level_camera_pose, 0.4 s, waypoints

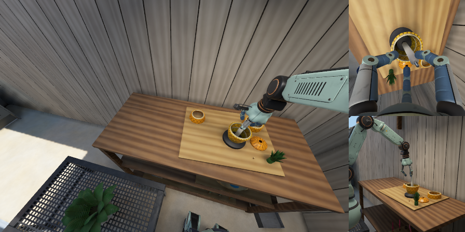R 355 460 350, 5 97 23, 72 -19 66, 41, tips 0 -29 147, 25 14 147, -24 14 147. Base. Camera 672, 0 76 65, 100 0 0
R589615338505597523572481566041t500500500i500500500m500500500 B500500500

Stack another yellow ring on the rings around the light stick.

R603600348506598521566480573040t500501500i500501500
